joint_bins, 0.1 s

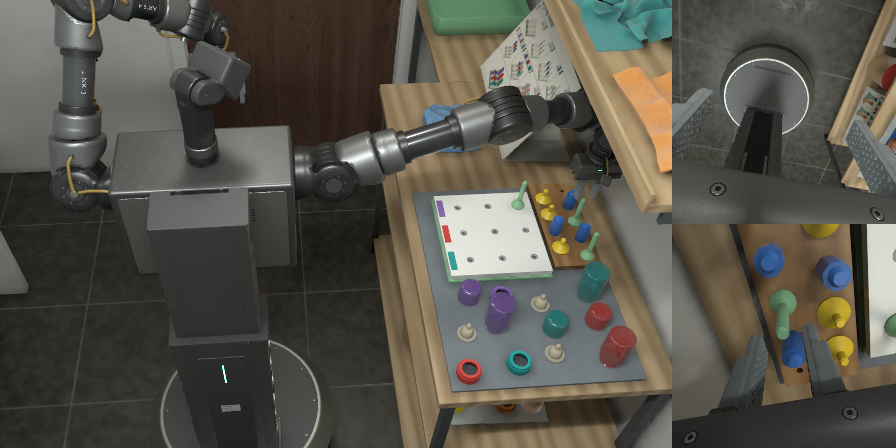R joints -14 110 -53 43 -45 60 62, 151 -900 137, 0 0 -100, 1 100 0, 30. L joints 152 -4 -123 110 -31 46 -149, 387 -9 286, 0 0 -100, 0 -100 0, 110. Torso joints 673. Base. Camera -1014 -150 1458, 64 -7 -76, -9 -100 2

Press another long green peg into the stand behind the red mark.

128 126 129 129 128 125 128 68 128 128 128 128 128 128 128 255 128 128 128 128
